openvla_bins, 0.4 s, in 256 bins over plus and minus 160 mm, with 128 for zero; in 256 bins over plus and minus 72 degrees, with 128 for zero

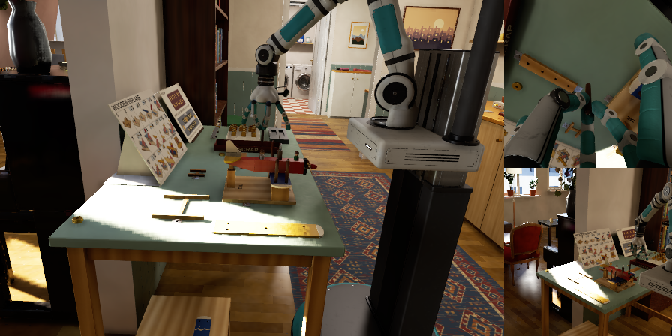R 42 -158 1290, -5 94 34, -36 30 -88, 6, tips 0 -11 146, 89 -29 145, 6 9 146, -7 8 147, -89 -29 145. Base. Camera 455, 4 -94 -34

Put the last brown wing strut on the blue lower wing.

166 154 62 130 102 119 0 128 128 128 128 128 128 128 128 128 128 128 128 128 128 128 128 128 128
